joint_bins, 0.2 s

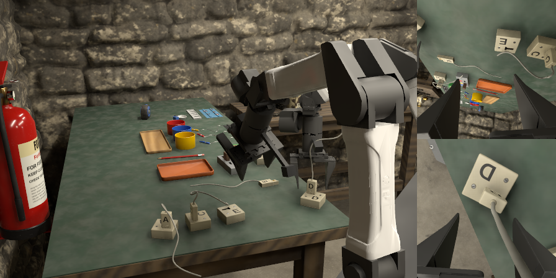R joints 12 27 101 56 81 74, 382 -163 856, -10 13 -99, 89 46 -2, 75. L joints 27 9 100 35 83 11, 420 85 977, 47 -37 -80, 36 91 -20, 75. Camera -67 871 1357, 59 -74 -31, -79 -62 -3

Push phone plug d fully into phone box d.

111 135 104 146 131 102 255 128 128 136 117 131 125 255
